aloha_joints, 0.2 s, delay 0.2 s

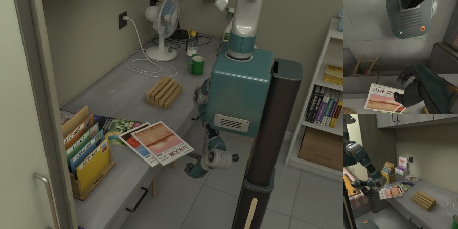R joints 23 28 -117 115 -15 -115 -18, 175 -130 782, 69 -69 -23, 0 31 -95, 28, tips 15 26 124, 24 68 125, 6 69 126, -10 40 66, -22 39 60. Torso joints 786. Base. Camera -4 965 1808, 20 -79 -58, -96 -28 6
[0.399, 0.481, -2.048, 2.014, -0.261, -2.013, -0.321, 0.29, 0.015, 0.026, 0.124, 0.024, 0.068, 0.125, 0.006, 0.069, 0.126, -0.010, 0.040, 0.066, -0.022, 0.039, 0.060, 0.786, 0.000, 0.000, 0.000]

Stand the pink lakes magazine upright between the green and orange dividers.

[0.386, 0.450, -2.063, 1.892, -0.252, -1.941, -0.564, 0.30, 0.015, 0.026, 0.124, 0.024, 0.068, 0.125, 0.006, 0.069, 0.125, -0.010, 0.040, 0.067, -0.021, 0.039, 0.059, 0.787, 0.000, 0.000, 0.000]
